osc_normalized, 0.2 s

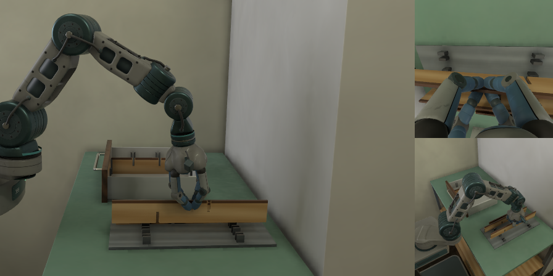R 626 -158 102, 16 8 -98, -69 72 -5, 7, tips 0 -12 157, 12 0 157, 0 14 157, -14 0 157. Base. Camera 458 -1454 534, 15 97 -20, 99 -15 4

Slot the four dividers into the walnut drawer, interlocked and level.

[-0.009, 0.027, 0.257, -0.008, -0.004, -0.023, 1.00, 0.000, 0.000, 0.000, 0.000, 0.000, 0.000, 0.000, 0.000, 0.000, 0.000, 0.000, 0.000, 0.000, 0.000, 0.000]
